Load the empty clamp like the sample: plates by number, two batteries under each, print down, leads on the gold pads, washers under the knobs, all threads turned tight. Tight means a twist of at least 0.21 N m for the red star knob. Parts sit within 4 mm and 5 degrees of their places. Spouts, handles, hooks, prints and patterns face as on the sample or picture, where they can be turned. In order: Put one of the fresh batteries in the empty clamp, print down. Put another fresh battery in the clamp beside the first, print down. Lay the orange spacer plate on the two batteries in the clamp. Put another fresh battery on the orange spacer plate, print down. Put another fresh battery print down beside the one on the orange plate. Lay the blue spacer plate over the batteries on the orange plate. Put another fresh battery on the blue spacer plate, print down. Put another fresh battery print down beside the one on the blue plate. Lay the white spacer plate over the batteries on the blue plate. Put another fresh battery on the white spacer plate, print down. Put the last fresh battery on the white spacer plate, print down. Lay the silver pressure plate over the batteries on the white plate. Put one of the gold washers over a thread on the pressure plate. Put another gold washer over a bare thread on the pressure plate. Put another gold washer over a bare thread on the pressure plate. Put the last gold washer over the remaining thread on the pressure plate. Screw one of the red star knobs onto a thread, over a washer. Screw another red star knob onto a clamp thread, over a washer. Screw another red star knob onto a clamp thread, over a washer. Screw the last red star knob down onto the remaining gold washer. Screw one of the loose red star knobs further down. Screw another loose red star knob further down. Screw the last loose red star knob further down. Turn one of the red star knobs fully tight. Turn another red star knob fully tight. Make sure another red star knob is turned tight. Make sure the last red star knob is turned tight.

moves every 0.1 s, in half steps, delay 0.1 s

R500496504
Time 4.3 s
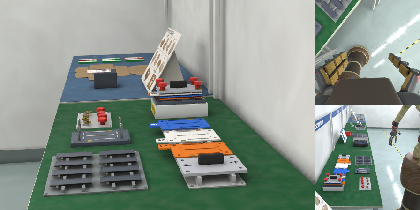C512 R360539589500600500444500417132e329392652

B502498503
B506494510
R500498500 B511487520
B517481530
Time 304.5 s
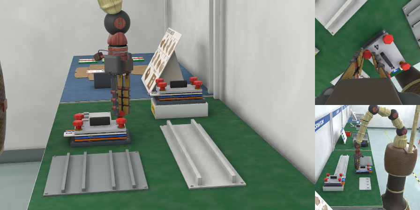C512 R470590669499600500442499419029e430425656

R498502500502618500500
R498502500502618500500
R498500500502618500500
R498500500500618500500
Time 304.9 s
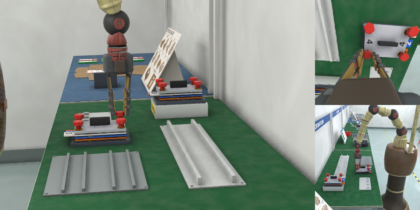C512 R470590669499600501401500488029e430425656

R500500500500618500500
R500500500500618500500
R500500500500610498510
R498500498500570498508
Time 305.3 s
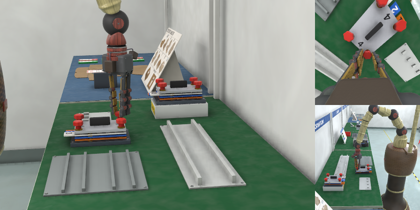C512 R470590669500600501424500565029e430425656

R498498498
hold
hold
hold
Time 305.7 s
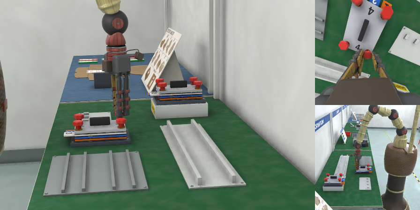C512 R470590669501600500447500585029e429425656

hold
hold
hold
hold
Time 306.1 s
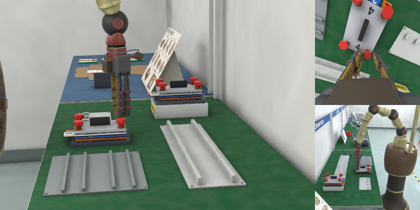C512 R470590669501600500447500585037e429425656

R498496498500454500500
R498496498500408500500
R498496498500384500500
R498498498500384500500
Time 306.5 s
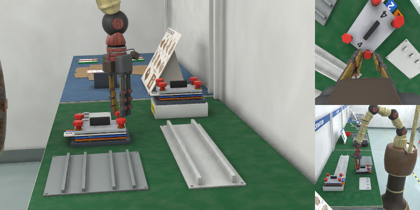C512 R470590669501600501417500556037e429425656

R500498498500384500500
R500496498500384500500
R498496498500382500500
R498496498500382500500
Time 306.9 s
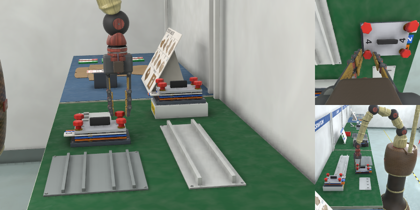C512 R470590669500600501403500477037e429425656

R498496498500384500500
R498496498500384500500
R496498498500384500500
R496498498500384500500
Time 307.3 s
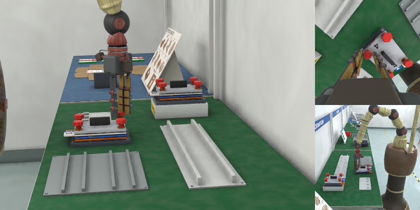C512 R470590669499600500451500413037e429425656

R498498498500384500500
R500496498500384500500
R500496498500384500500
R498496498500384500500
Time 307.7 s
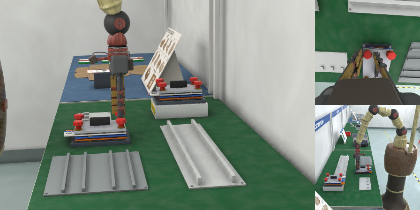C512 R470590669499600499531500405037e429426656

R498498498500382500500
R498496498500382500500
R498496498500384500500
R498496498500384500500
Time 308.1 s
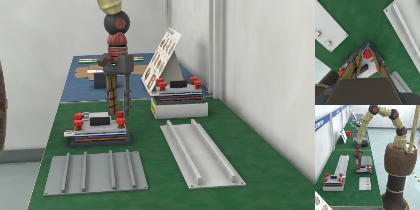C512 R470590669499600499591500459037e429426656

R498498498500384500500
R498498498502384500500
R498496498502384500500
R498496498500384498500
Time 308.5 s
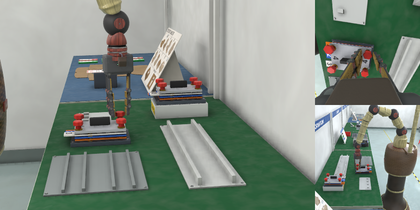C512 R470590669500600499592501539037e429426656

R498496498500384498500
R498498498500384500500
R500496498500384500500
R498496498500390500482
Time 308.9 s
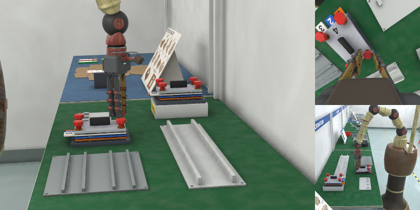C512 R470590669501600499534500594037e428425656

R498496498500430500500
R498496498500476500500
hold
hold
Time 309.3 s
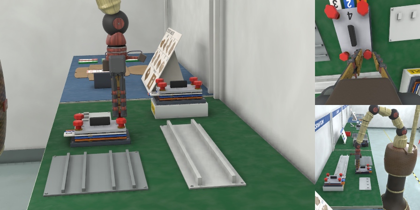C512 R470590669501600500494500600034e428425656

hold
hold
hold
hold
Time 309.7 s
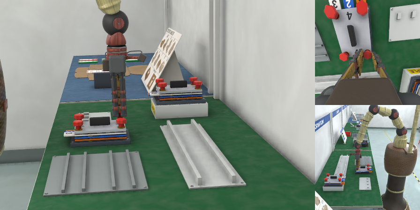C512 R470590669501600500494500600029e428425656

R498498496500546500500
R498498496500592500500
R498498496500616500500
R498498498500618500500
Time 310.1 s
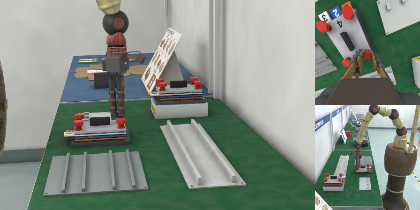C512 R470590669501600499534500594029e428425656

R496498498500618500500
R496496498500618500500
R496496498500616500500
R496496498500616500500
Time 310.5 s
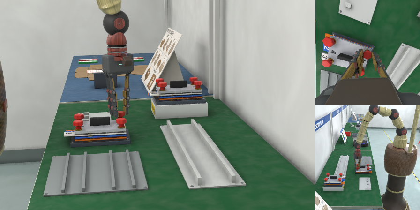C512 R470590669500600499593500538029e428426656

R496496498500616500500
R496496498500618500500
R496496498500618500500
R496496498500616500500
